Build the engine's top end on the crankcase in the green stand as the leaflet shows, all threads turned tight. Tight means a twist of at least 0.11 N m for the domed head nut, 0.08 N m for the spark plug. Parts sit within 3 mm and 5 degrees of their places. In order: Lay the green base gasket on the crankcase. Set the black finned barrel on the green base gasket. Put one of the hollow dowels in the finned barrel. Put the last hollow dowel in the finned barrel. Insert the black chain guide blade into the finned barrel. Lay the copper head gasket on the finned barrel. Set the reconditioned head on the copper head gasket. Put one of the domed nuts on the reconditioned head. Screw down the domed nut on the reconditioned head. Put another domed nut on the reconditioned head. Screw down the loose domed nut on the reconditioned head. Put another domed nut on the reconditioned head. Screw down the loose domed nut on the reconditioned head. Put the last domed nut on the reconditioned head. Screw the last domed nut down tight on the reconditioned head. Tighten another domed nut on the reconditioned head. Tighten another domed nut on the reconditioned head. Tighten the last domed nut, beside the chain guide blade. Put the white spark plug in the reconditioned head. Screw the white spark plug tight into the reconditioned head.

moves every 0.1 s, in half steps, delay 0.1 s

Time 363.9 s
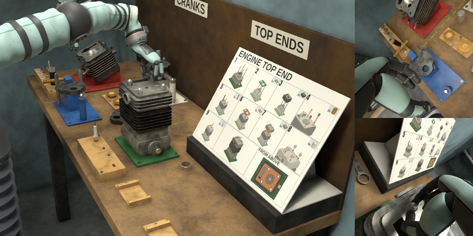C526 R484619561500600500574500432004t514527590i515549591m505538553e439562508 L419606602519591462542458419032t513484605i520439605m505438605e352541623

R502496497498494499500t501503499i501498499
R504496498498460499500t500499500i500501500
R504498498500424500500
R503496495502406501500t500498500i499502500e554464418
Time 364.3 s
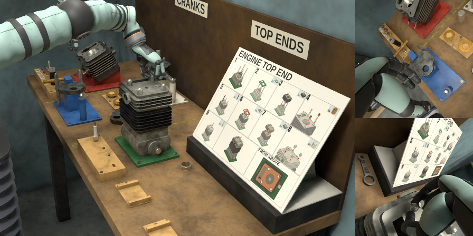C526 R485620561500600499586499449006t514526590i515550591m505538553e442560505 L418606602519591462542458419032t513484605i520439605m505438605e352541623

R503496495500404500500t500497500i500503500
R502494497500404500500t499496500
R502494497502402501500i500502500
R501496498502402501500i499502500m500500501
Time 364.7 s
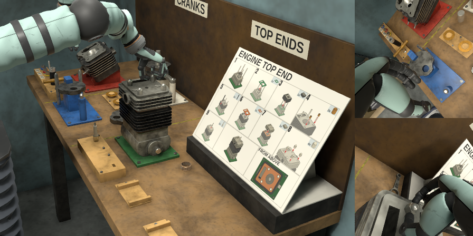C526 R485620561500600499598500519011t514522590i515553591m505538553e453555487 L419606602519591462542458419032t513484605i520439605m505438605e352541623

R501496498500402500500t500501500i499502500m500499504
R501496498500404500500t501502500m500498506
R501496498502404501500i500501500m500499506
R500496500503402499500m500500505
